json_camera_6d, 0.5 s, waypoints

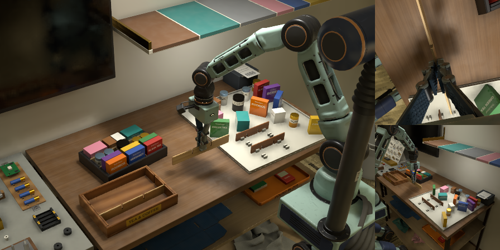R 50 69 1786, -2 82 57, -57 -47 67, 3. Base. Camera 1163, 3 -83 -56
{"arm": {"position": [0.050, 0.069, 1.786], "rotation": [-0.818, 0.311, -0.483, -0.575, -0.474, 0.668], "gripper": 0.003}, "base": [0.000, 0.000, 0.000]}

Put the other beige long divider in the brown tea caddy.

{"arm": {"position": [-0.116, 0.122, 1.685], "rotation": [-0.803, 0.313, -0.506, -0.595, -0.462, 0.658], "gripper": 0.000}, "base": [0.000, 0.000, 0.000]}
